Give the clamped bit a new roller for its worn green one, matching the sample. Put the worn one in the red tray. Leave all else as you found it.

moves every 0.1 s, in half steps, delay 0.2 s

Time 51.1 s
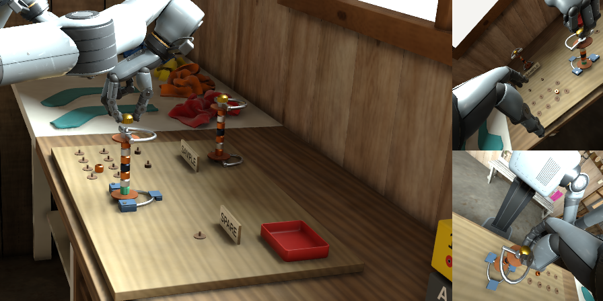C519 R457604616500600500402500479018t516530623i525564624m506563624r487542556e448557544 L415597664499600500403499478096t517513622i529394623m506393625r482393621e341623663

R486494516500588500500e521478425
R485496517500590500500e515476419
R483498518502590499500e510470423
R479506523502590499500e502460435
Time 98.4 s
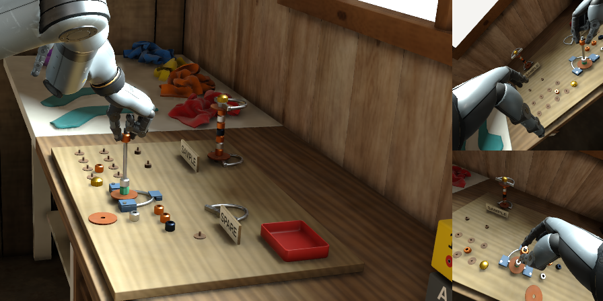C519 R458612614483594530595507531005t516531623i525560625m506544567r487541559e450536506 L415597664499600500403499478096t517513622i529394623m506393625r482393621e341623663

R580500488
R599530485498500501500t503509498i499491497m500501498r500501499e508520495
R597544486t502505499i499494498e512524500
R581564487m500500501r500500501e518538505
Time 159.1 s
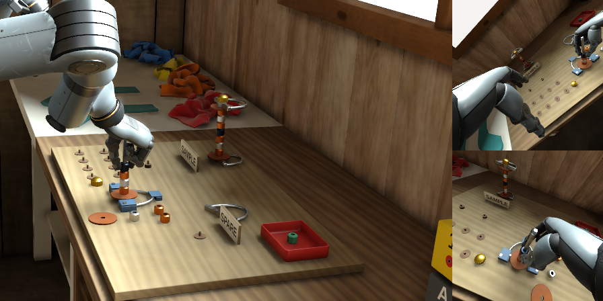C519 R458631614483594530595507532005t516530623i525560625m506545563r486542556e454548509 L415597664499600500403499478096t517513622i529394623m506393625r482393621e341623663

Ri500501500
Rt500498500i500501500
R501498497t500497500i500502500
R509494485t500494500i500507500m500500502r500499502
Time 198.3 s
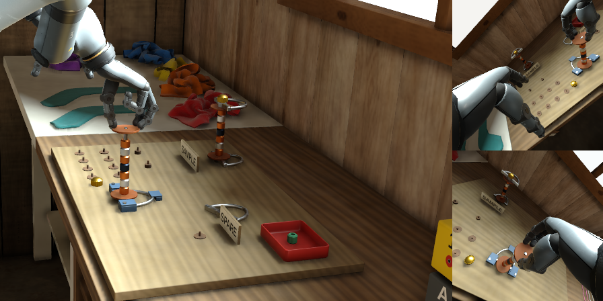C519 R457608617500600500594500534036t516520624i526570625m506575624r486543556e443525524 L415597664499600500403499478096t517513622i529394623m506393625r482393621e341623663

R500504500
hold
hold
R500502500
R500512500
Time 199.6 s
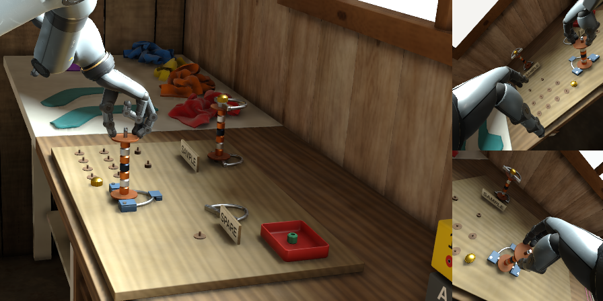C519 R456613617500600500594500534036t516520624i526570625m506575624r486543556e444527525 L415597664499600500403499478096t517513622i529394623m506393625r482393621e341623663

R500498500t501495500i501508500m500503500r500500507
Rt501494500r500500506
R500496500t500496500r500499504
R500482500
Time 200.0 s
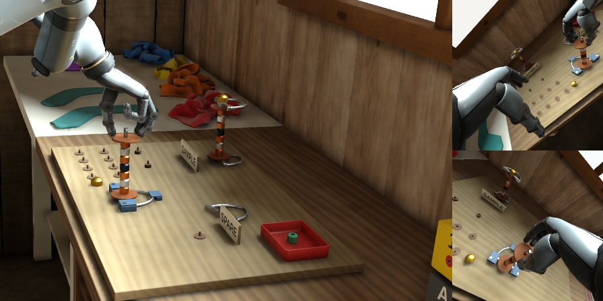C519 R457612617500600500594500534043t517518624i526576625m506577624r487541563e444527525 L415597664499600500403499478096t517513622i529394623m506393625r482393621e341623663

R503464498
R516452495500496500500e491478478
R531454490500494500500
R556490484500490500500
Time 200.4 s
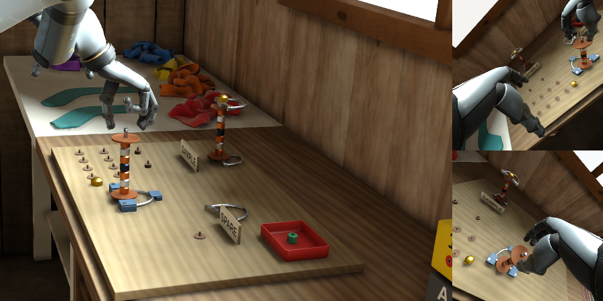C519 R457607617500600500594500534046t517515624i526578625m506578624r487540566e443525524 L415597664499600500403499478096t517513622i529394623m506393625r482393621e341623663

R573534478500486500500
R584556476500484500500
R586558475500482500500e522538475
R583556474502484499500e518536477
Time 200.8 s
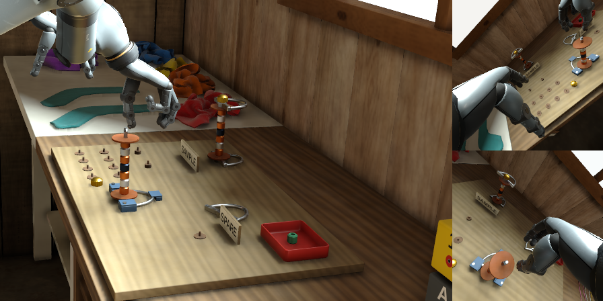C519 R470608613500600500591500542047t517515624i526578625m506578624r487540566e445526517 L414597664499600500403499478096t517513622i529394623m506393625r482393621e341623663

R581554475502484499500
R581554475500484500500
R583554474500484500500
R581554475502484499500
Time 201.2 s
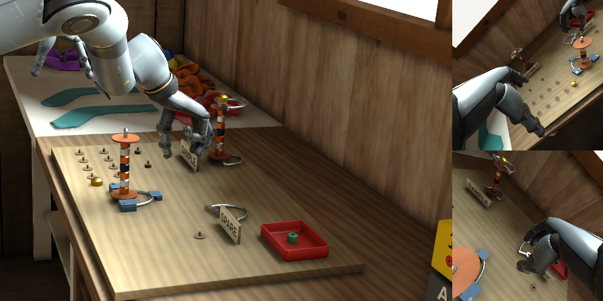C519 R486618609500600500585500552047t517515624i526578625m506578624r487540566e449535512 L415597664499600500403499478096t517513622i529394623m506393625r482393621e341623663

R575554476502486499500e513536501
R555552482500490500500
R534548490500494500500
R517542497
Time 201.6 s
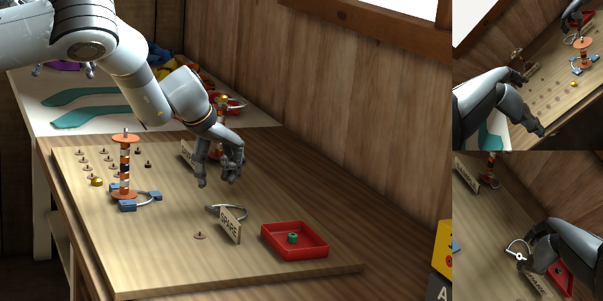C519 R504630603500600500578500562047t517515624i526578625m506578624r487540566e453544512 L415597664499600500403499478096t517513622i529394623m506393625r482393621e341623663

R506534499
R500520500
R500506500502500499500
hold
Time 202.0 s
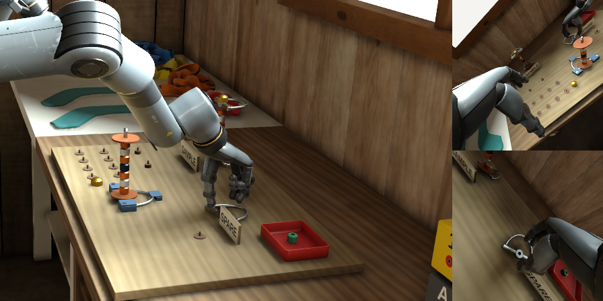C519 R509640602500600500577500564047t517515624i526578625m506578624r487540566e455550514 L415597664499600500403499478096t517513622i529394623m506393625r482393621e341623663

hold
hold
R498514501t500504500i500497500m500497500
R497528502t500506500i500495500m500495500
R498530504i500495500
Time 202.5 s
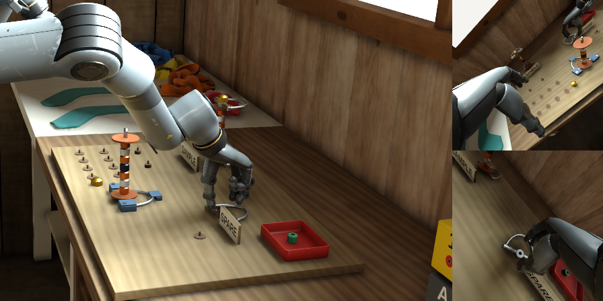C519 R509640602500600500577500564047t517515624i526578625m506578624r487540566e455551513 L415597664499600500403499478096t517513622i529394623m506393625r482393621e341623663

R499522503t500501500i500499500m500500501
R498512501t500504500i500498500m500498500
R497506499t500501500
Rt500503499i500497499
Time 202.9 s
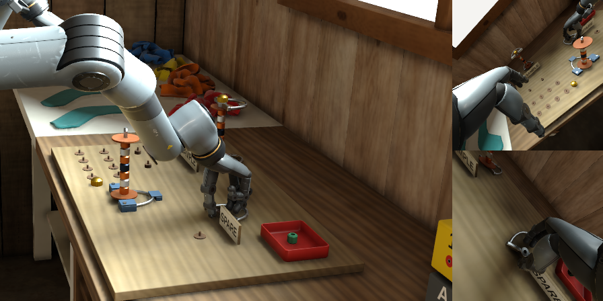C519 R508646603500600500577500564037t517520624i526573625m506574624r487540566e456555514 L415597664499600500403499478096t517513622i529394623m506393625r482393621e341623663

R500502500t500508499i500495499m500495499r500500498
Rt500499500i500499500m500499500r500500501
Rt500498501i500501501r500500501
Rt500500501i500500501m500498501
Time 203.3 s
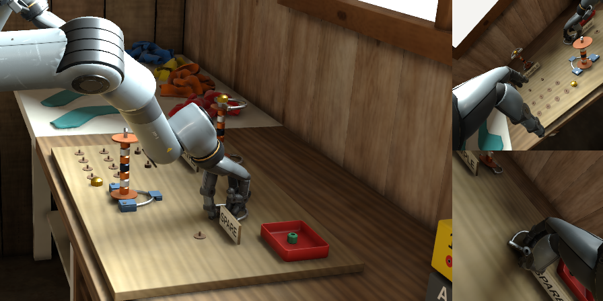C519 R508647603500600500577500564031t517524623i526570624m506571624r487540566e456556514 L415597664499600500403499478096t517513622i529394623m506393625r482393621e341623663

Rt500503500i500496500m500496500
Rt500505500i500495500m500495500
Rt500506500i499494500m500495500
Ri500495500m500495500
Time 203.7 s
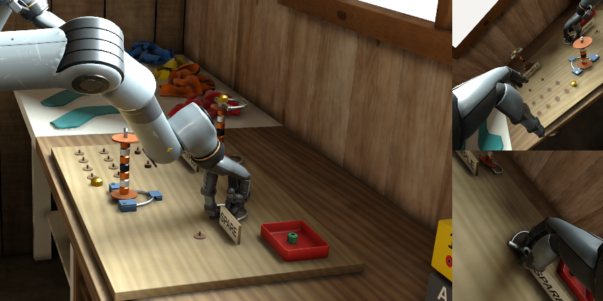C519 R508647603500600500577500564027t517525624i525568625m506568625r487540567e456556514 L415597664499600500403499478096t517513622i529394623m506393625r482393621e341623663

Rt500505500i499495500m500495500
Rt500506500i499494500m500495500
Rt500507500i500499500m500495500
Rt500506498i500498499m500498499
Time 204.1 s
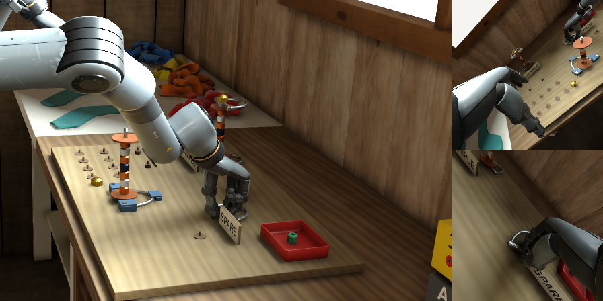C519 R508647603500600500577500564017t517529624i525562625m506562625r487540567e456556514 L414597664499600500403499478096t517513622i529394623m506393625r482393621e341623663

Rt501513496i500495498m500496498r500500498
Rt502519493i499491497m500493496r500500497
Rt502520494i499490497m500491496
Rt502519494i499489497r500500497
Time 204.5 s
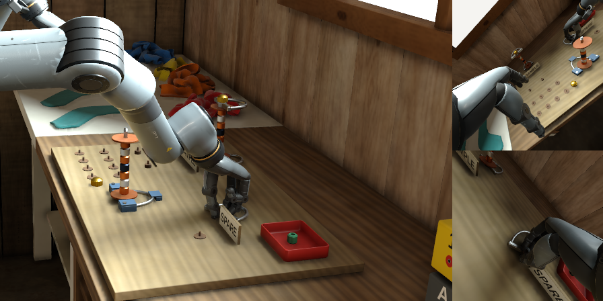C519 R508647603500600500577500564014t516531624i525561625m506561625r487540566e456556514 L415597664499600500403499478096t517513622i529394623m506393625r482393621e341623663

Rm500491496r500500497
Rr500500497
Rr500500497
hold
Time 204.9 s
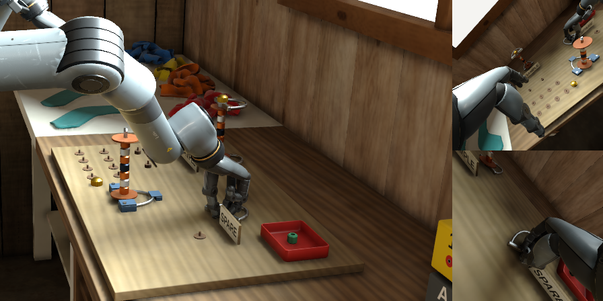C519 R508647603500600500577500564013t516531624i525561625m506561625r487540563e456556514 L415597664499600500403499478096t517513622i529394623m506393625r482393621e341623663

Rt503519494r500501497
R500498500
R500492500e498488504
R498476501r500501498e496476500
R491458501e494466494
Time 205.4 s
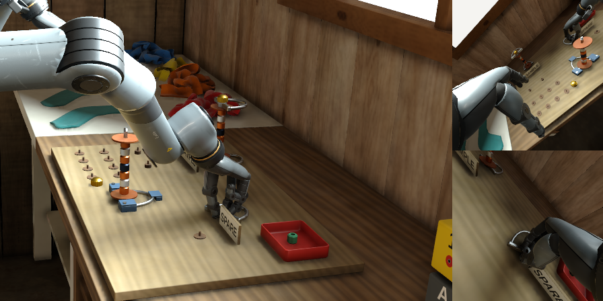C519 R508647603500600500577500564013t516531624i525561625m506561625r487541558e456556514 L415597664499600500403499478096t517513622i529394623m506393625r482393621e341623663

R469440503500508500500
R447430505502518499500
R430426509501522497500
R424428510501522497500e484450489
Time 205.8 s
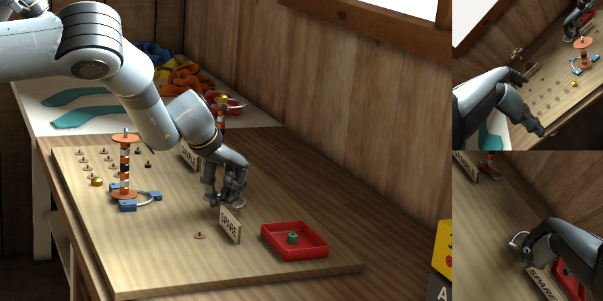C519 R505639603500600500578500563013t516531624i525561625m506561625r487542556e454549513 L415597664499600500403499478096t517513622i529394623m506393625r482393621e341623663

R422428511501524497500
R419430511501524497500
R421430510501524497500
R421430510501524497500e478452514
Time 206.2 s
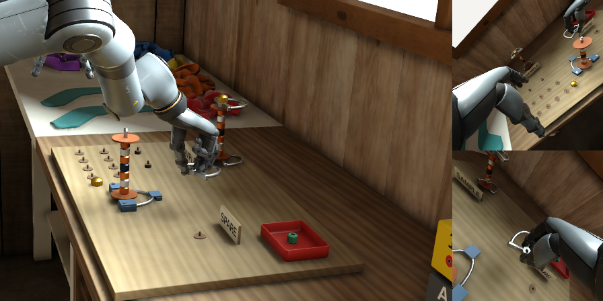C519 R490624605502600502587497548013t516531624i525561625m506561625r487542556e451539509 L415597664499600500403499478096t517513622i529394623m506393625r482393621e341623663

R421430510501522497500e476450518
R422436511501522497500e476456522
R430462513502520499500e481470531
R444490516502516499500
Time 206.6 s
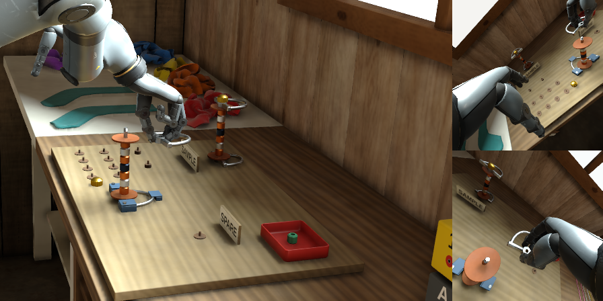C519 R475611606505600502594495534013t516531624i525561625m506561625r487542556e447530511 L415597664499600500403499478096t517513622i529394623m506393625r482393621e341623663

R466506524500510500500
R483510530
R495508522
hold
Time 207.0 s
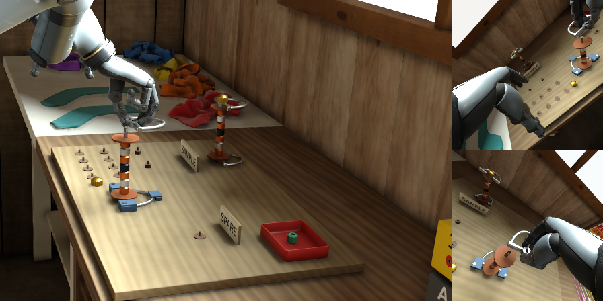C519 R461605610507600503598493521013t516531624i525561625m506561625r487542556e444526518 L415597664499600500403499478096t517513622i529394623m506393625r482393621e341623663

hold
hold
hold
hold
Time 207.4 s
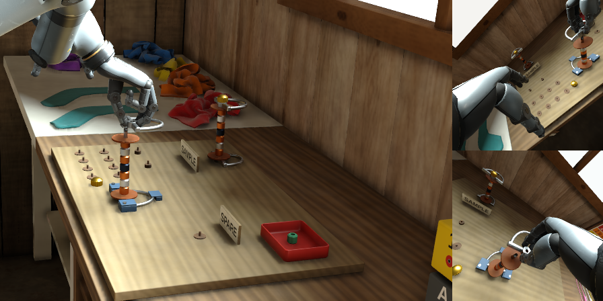C519 R460606613506600502598493521013t516531624i525561625m506561625r487542556e444526521 L415597664499600500403499478096t517513622i529394623m506393625r482393621e341623663

hold
R498498501
R495498503
R492498505
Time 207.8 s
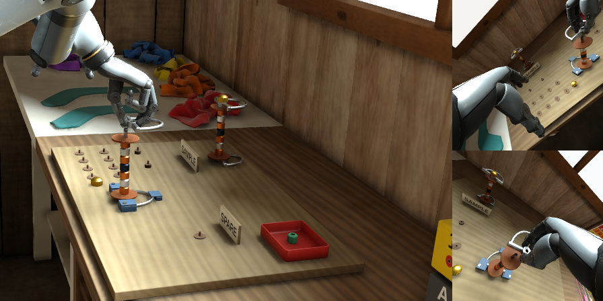C519 R460606613506600503598494521013t516531624i525561625m506561625r487542556e444526521 L415597664499600500403499478096t517513622i529394623m506393625r482393621e341623663

R490498506
R490498506
R490498506
R490500506
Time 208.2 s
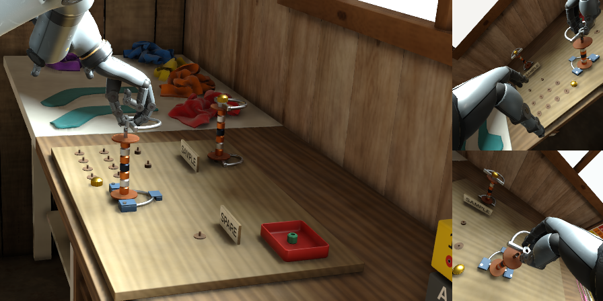C519 R458606614506600503598493521013t516531624i525561625m506561625r487542556e444526522 L415597664499600500403499478096t517513622i529394623m506393625r482393621e341623663

R490500506
R490498506
R492498505
R497500502
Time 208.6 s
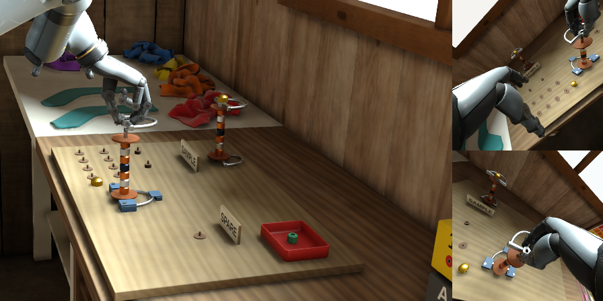C519 R456606615506600503598493521013t516531624i525561625m506561625r487542556e444526524 L415597664499600500403499478096t517513622i529394623m506393625r482393621e341623663

R500502500
R503504498
hold
R503502498
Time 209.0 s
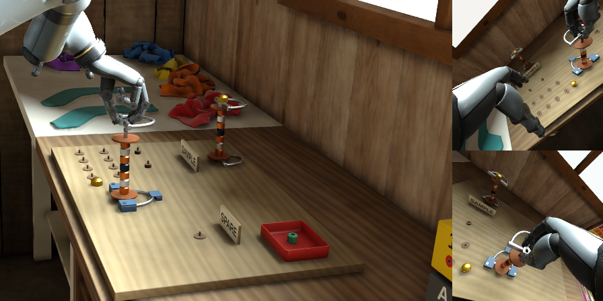C519 R455606616506600503598493521013t516531624i525561625m506561625r487542556e444526525 L415597664499600500403499478096t517513622i529394623m506393625r482393621e341623663

R502502499
R500504500
hold
R500504500
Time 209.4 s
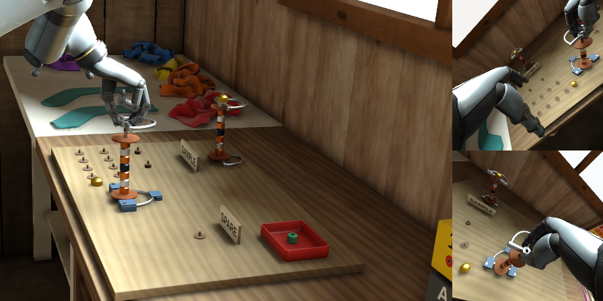C519 R456607616506600503598493521013t516531624i525561625m506561625r487542556e444527525 L415597664499600500403499478096t517513622i529394623m506393625r482393621e341623663

R500506500
R497506499e496496505
R497506499
R498508501
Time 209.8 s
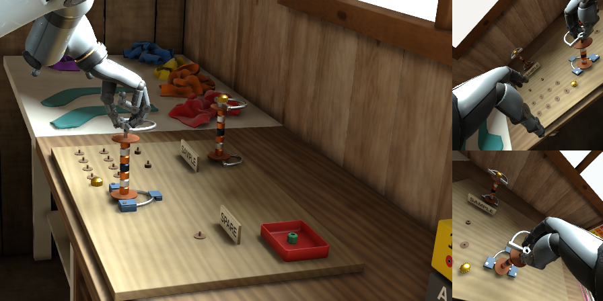C519 R456608616506600503598493521013t516531624i525561625m506561625r487542556e444527525 L415597664499600500403499478096t517513622i529394623m506393625r482393621e341623663

R500508500
R500504500
hold
R500500500
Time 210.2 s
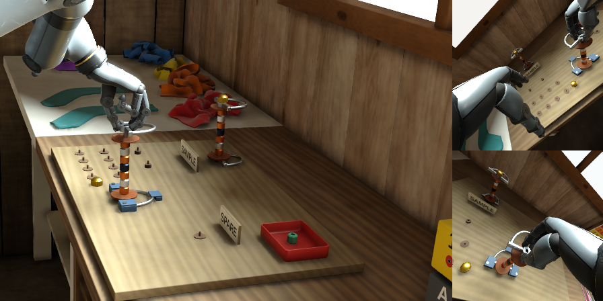C519 R456609616506600503598493521013t516531624i525561625m506561624r487542556e444527526 L415597664499600500403499478096t517513622i529394623m506393625r482393621e341623663

Rt503518494i499489496r500501500
R500500500
hold
hold
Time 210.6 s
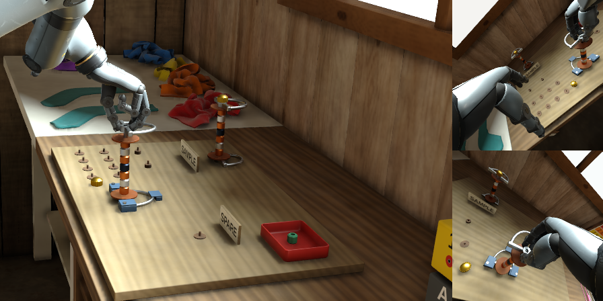C519 R456609616506600503598493521013t516531624i525561625m506561624r486542556e444527526 L415597664499600500403499478096t517513622i529394623m506393625r482393621e341623663

hold
hold
hold
R500502500
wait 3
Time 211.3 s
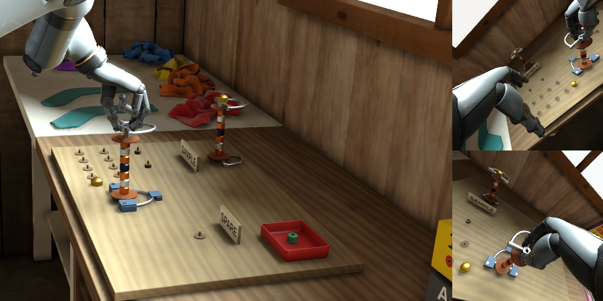C519 R456609616506600503598493521013t517531624i525561625m506561624r486543556e444527526 L415597664499600500403499478096t517513622i529394623m506393625r482393621e341623663

hold
R497506499
R497512499
R498510501
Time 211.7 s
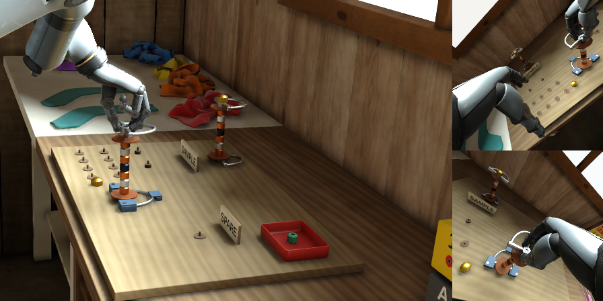C519 R456610616506600503598493521013t517531624i525561625m506561624r486543556e444528526 L415597664499600500403499478096t517513622i529394623m506393625r482393621e341623663

R500504500
hold
hold
hold
R500498500t502509497i500494498m500496498
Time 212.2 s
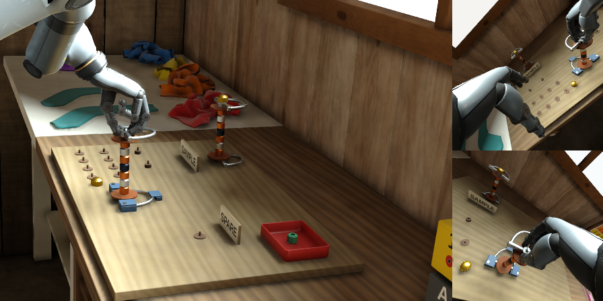C519 R456612616506600503598493521013t517531624i525561625m506561624r486543556e445529527 L415597664499600500403499478096t517513622i529394623m506393625r482393621e341623663

R500496500t501500500i500499500m500499500
Rt500499500i500501500m500501500
Rt500499500i500502500m500502500
Rt500499500i500502500m500502500
R498496501t500498500i500502500m500503500
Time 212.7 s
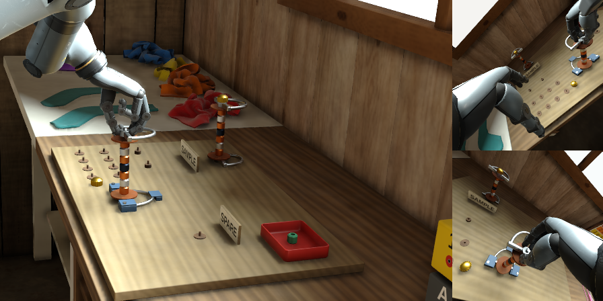C519 R456612616506600503598493521016t517529624i525562625m506561625r486543556e445528527 L415597664499600500403499478096t517513622i529394623m506393625r482393621e341623663

R500480500t500493500i501509500m500508500r500499504
R498466501500498500500t500491500i501511499m500513499r500499505
R486464516498484501500m500509500r500499505
R474468533497466502500i500504500m500504500r500499505
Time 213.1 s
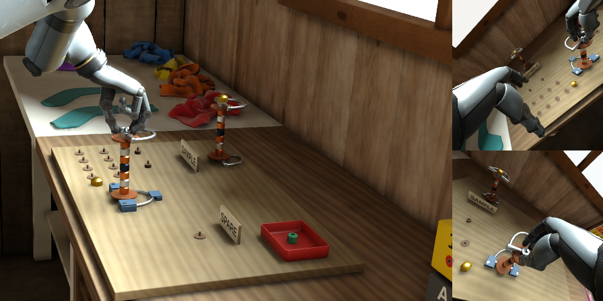C519 R456610616506600503598493521023t517527624i525566625m506566625r486543557e444528526 L415597664499600500403499478096t517513622i529394623m506393625r482393621e341623663

R464476548498454504500i500501500r500499505e495494503
R458484557498446504500m500499500r500499504e498500508
R457506555498442504500e506512513
R462530548496444505500
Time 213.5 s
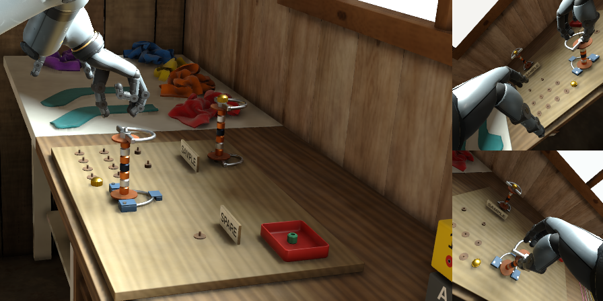C519 R451603622504600502591495542039t517520624i526574625m506575625r487541564e443526526 L415597664499600500403499478096t517513622i529394623m506393625r482393621e341623663

R470562535498458504500
R478584525500474504500
R486598516501486502500e516554530
R492600510501496502500e513554532
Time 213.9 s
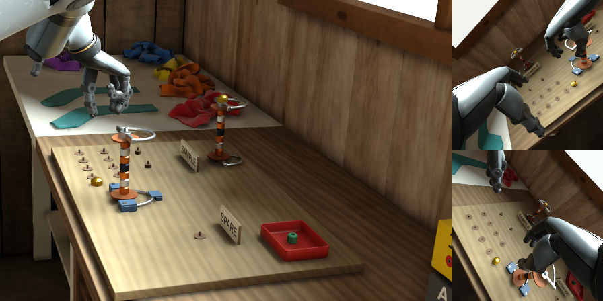C519 R442609633501600500568499573038t517519624i526574625m506574625r487540566e445531530 L415597664499600500403499478096t517513622i529394623m506393625r482393621e341623663

R493598504e513558528
R494588501e511558521
R497568499e509546514
R500544500
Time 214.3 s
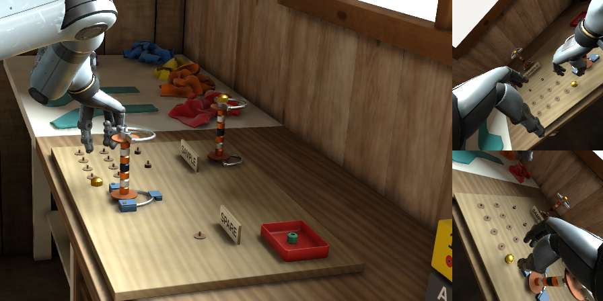C519 R440630636500600500564500577038t517519624i526574625m506574625r487540566e448543537 L415597664499600500403499478096t517513622i529394623m506393625r482393621e341623663

R500520500
R499506498
hold
hold
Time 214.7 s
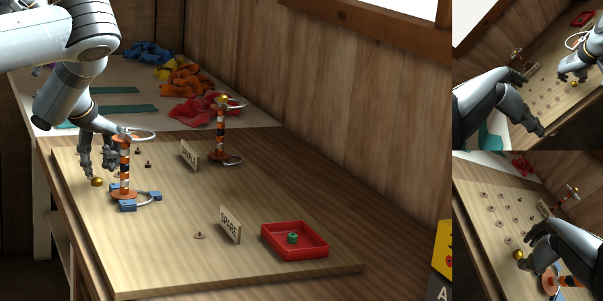C519 R440641636500600500564500577038t517519624i526574625m506574625r487540566e449550539 L415597664499600500403499478096t517513622i529394623m506393625r482393621e341623663

hold
R496516500t500501500i500499500m500499500
R494530501
R494532501
R498522501
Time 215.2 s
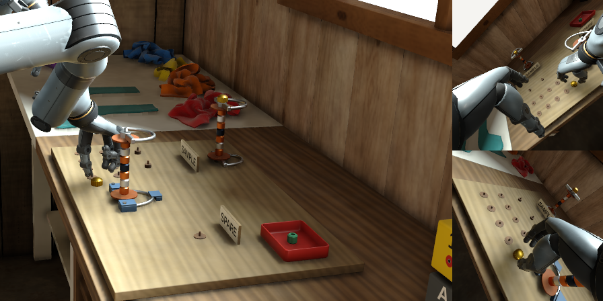C519 R440642636500600500564500577038t517520624i526574625m506574625r487540566e449551539 L415597664499600500403499478096t517513622i529394623m506393625r482393621e341623663

R497514499
R500506500
R500502500
hold
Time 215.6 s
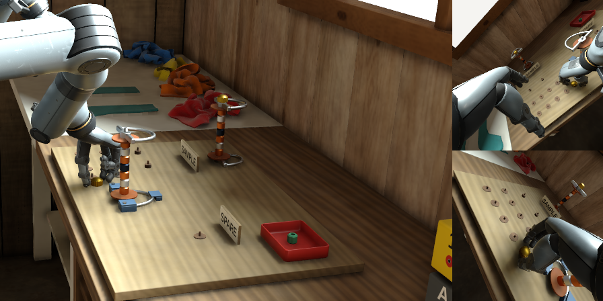C519 R439647636500600500564500577037t517520624i526573625m506573625r487540566e450555541 L415597664499600500403499478096t517513622i529394623m506393625r482393621e341623663

hold
Rt500506500i500496500m500495500
hold
Ri500495500m500495500
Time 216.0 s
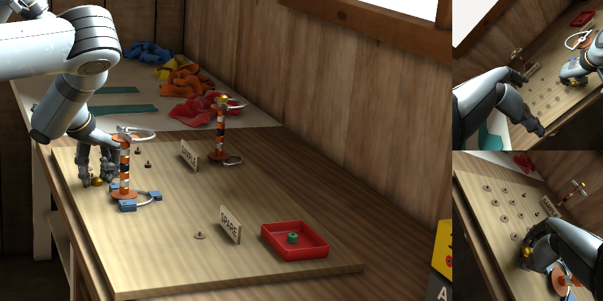C519 R439647636500600500564500577036t517520624i526573625m506573625r487540566e450556541 L415597664499600500403499478096t517513622i529394623m506393625r482393621e341623663

Rt500506500i500496500m500495500
Ri500496500m500495500
Rt500505500i500495500m500495500
Rt500506500i500495500m500495500
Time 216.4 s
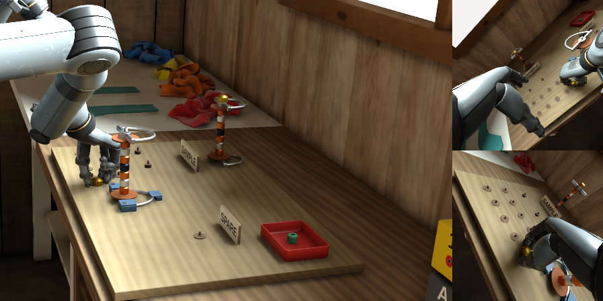C519 R439647636500600500564500577024t516526624i525567625m506566625r487540566e450556541 L415597664499600500403499478096t517513622i529394623m506393625r482393621e341623663

Rt500502499i500495500m500500499
Rt501506499i500499500m500498499
Rt501512497i500497499m500495498r500500498
Rt502518495i500494498m500492497r500500497
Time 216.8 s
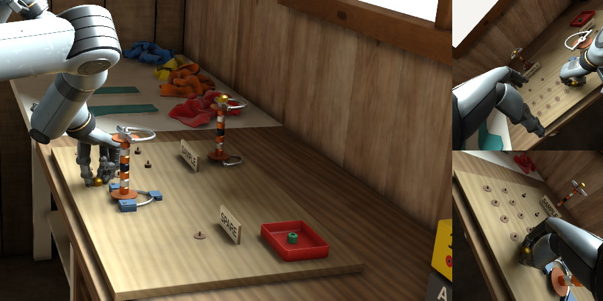C519 R439647636500600500564500577020t516528625i525564625m506564625r487540566e450555541 L415597664499600500403499478096t517513622i529394623m506393625r482393621e341623663

Rt502518494i499493497m500492497
Rt502518495i499492498m500491497r500500497
Rr500500497
Rt501517495i499491498
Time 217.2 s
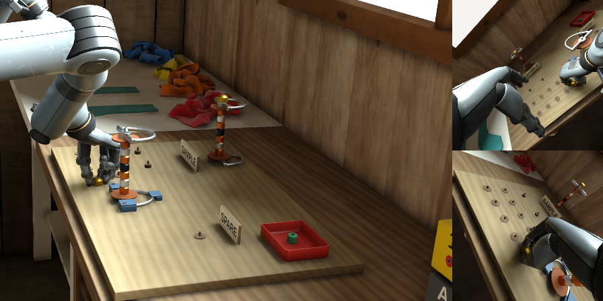C519 R439647636500600500564500577017t517530624i525564624m506563625r487540563e450556541 L415597664499600500403499478096t517513622i529394623m506393625r482393621e341623663

Rr500500497
hold
R500498500
R500496500t502517495r500501498
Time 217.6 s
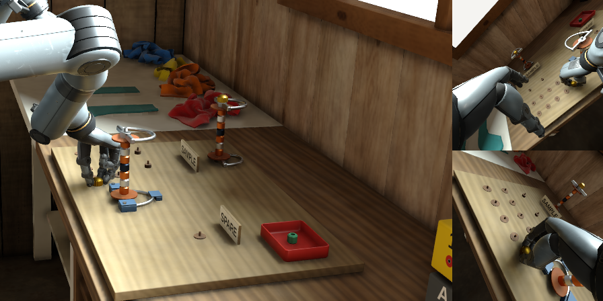C519 R439647636500600500564500577017t516530624i525564625m506563625r487541560e450556541 L415597664499600500403499478096t517513622i529394623m506393625r482393621e341623663

R500484500
R500464500e497472495
R502440499r500501499e494452490
R502416499e490438485
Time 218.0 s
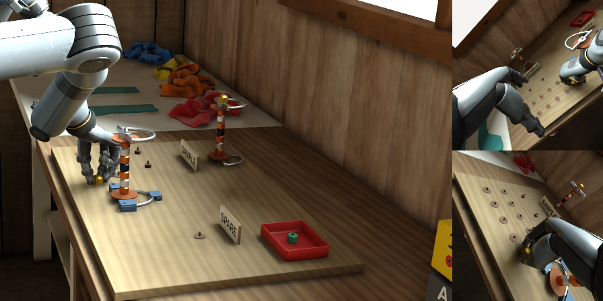C519 R439645636500600500564500577017t516530624i525564625m506564625r487541558e450555540 L415597664499600500403499478096t517513622i529394623m506393625r482393621e341623663

R503400498e490432476
R507394496e487434472
R513396494499496498500e486438466
R518398491500492500500e486444459
